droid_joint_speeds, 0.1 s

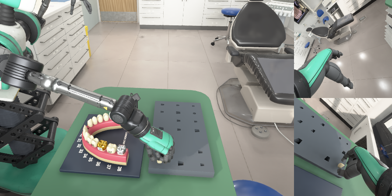R joints -53 123 37 37 137 -41 -16, 650 -650 46, 0 0 -100, 95 -31 0, 16, tips 15 25 125, 15 69 125, 7 43 74, -10 40 66, -22 39 60. L joints 9 76 60 118 87 -105 16, 408 435 278, 0 0 -100, -100 0 0, 96, tips 15 12 123, 21 -106 124, 4 -106 125, -13 -107 122, -28 -104 102. Torso joints 110. Base. Camera 510 -1103 584, 18 82 -55, 98 -22 -1

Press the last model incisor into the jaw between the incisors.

[0.00, 0.00, 0.00, 0.00, 0.00, 0.00, 0.00, 0.87, -0.001, 0.039, 0.000, 0.004, -0.021, -0.005, 0.000, 0.000, 0.000, 0.000, 0.000, 0.000, 0.000, 0.000, 0.000, 0.00, 0.00, 0.00, 0.00, 0.00, 0.00, 0.00, 0.00, 0.000, 0.000, 0.000, 0.000, 0.000, 0.000, 0.000, 0.000, 0.000, 0.000, 0.000, 0.000, 0.000, 0.000, 0.000, 0.000, 0.000, 0.000, 0.00]
